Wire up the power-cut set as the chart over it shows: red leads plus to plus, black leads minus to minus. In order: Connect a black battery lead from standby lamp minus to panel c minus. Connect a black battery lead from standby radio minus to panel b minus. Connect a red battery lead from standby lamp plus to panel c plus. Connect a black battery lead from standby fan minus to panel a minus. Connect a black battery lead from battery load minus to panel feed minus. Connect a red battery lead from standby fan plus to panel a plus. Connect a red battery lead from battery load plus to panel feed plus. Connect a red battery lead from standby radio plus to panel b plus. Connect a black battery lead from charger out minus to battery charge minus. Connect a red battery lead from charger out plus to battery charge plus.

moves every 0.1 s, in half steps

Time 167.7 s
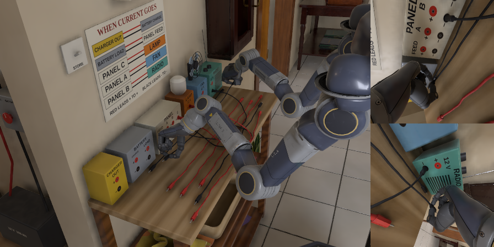C533 R547687626528584547414500550001t517535606i519558608m506544564r490541557l479540552e594665528 L473687487469584455582500443001t518465606i520443608m507456564r490459557l478459552e540664426

hold
Rm500501499r499501499l500501499
hold
hold
Rt502508496r500502499
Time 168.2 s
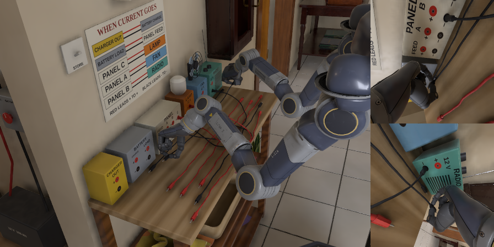C533 R547687626528584547414500550001t517535606i519558608m506545562r490542556l478541551e593665528 L473687487469584455582500443001t518465606i520443608m507455563r490458556l478458551e540664426

R502496495 L506498499
R504494486504500498500 L528496501496496502500
R509492477507498496500 L552492504493492504500
R515488468509494495500 L574488508491488505500
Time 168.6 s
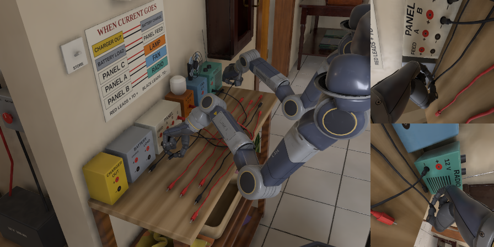C533 R547686624528582549413500550001t518535606i519558608m506545562r490543556l478541551e595666525 L478686488470582452584500446001t518465606i520443608m507455563r490458556l478458551e541665427

R519486463511494494500 L590486507490486507500t502490495i501510494r500499499
R524488465511496494500 L596488497490488507500t502488493i501512492
R528490467511496494500t501509495 L597490483489492506500t502486492i502513491
R533490469508498494500 L595490466488494504500t502484491i501515490
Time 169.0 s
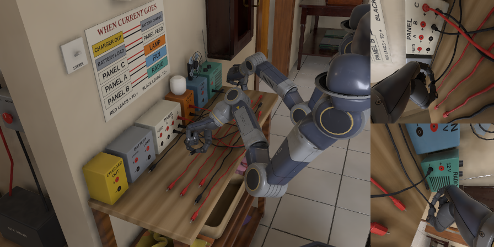C533 R552683617529577557411500546001t518535606i519558608m506545562r490543556l478541551e602671519 L498683487470577444588501453000t518464605i523443608m507455563r490457556l478458551e547667430

R538490473508500494500 L594492455490498503500t503483490i499516488
R540492477509500495500i501491495 L594494451490500503500t504481489i503518487
R538494478507500496500i501492495 L589496451491500505500t503481488e553526477
R534494480505500497500 L580496458493498504500t502480488i504519487e572526483
